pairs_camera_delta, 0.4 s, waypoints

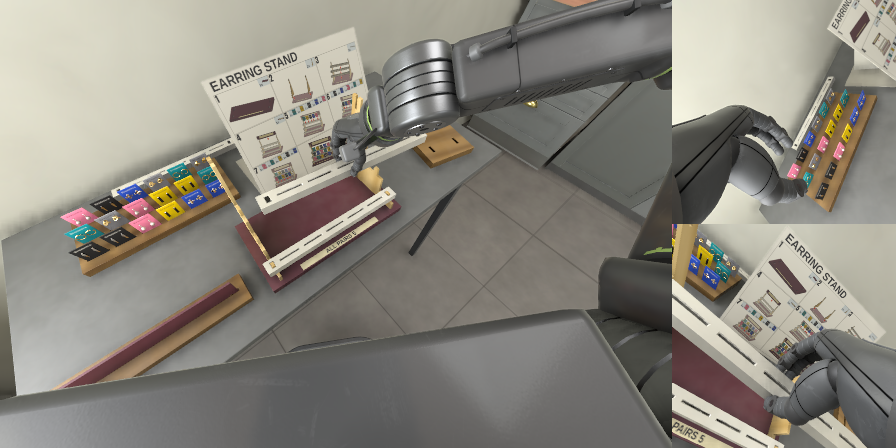R 22 -106 436, 0 51 86, -52 -74 44, 21, tips 13 22 104, 20 56 105, 5 56 105, -8 33 49, -17 32 45. L -439 -50 266, 0 51 86, 14 85 -51, 36, tips 13 -15 104, 20 -63 105, 5 -64 105, -9 -34 55, -18 -33 50. Base. Camera 1299, 0 -51 -86

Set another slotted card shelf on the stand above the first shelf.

R: position x=-44 y=+40 z=+49 rotation rx=-0.2 ry=-2.9 rz=-3.9 grip=-14 thumb thumb_x=+3 thumb_y=+31 thumb_z=-13 index index_x=-2 index_y=-15 index_z=-5 middle middle_x=-1 middle_y=-16 middle_z=-7 ring ring_x=+0 ring_y=+0 ring_z=+0 little little_x=+0 little_y=+0 little_z=+0 | L: position x=+0 y=+0 z=+0 rotation rx=+0.0 ry=+0.1 rz=+0.0 thumb thumb_x=+0 thumb_y=+0 thumb_z=+0 index index_x=+0 index_y=+0 index_z=+0 ring ring_x=+0 ring_y=+0 ring_z=+0 little little_x=+0 little_y=+0 little_z=+0 | base forward=+0 left=+0 turn_left=+0.0
